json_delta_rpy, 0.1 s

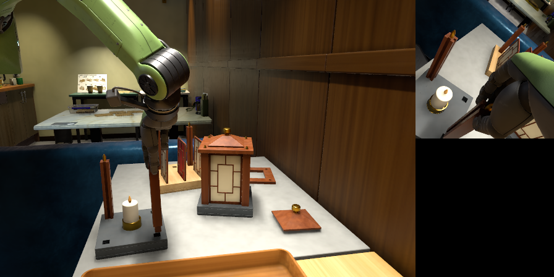R 365 -521 195, 1 2 -100, 22 98 2, 15, tips 15 33 124, 23 62 125, 6 62 125, -10 43 56. Base. Camera 182 -1092 402, 47 85 -25, 87 -48 0

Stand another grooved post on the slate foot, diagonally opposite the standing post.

{"arm": {"position": {"x": -1.5, "y": -0.7, "z": -1.1}, "grip": 0.01}}
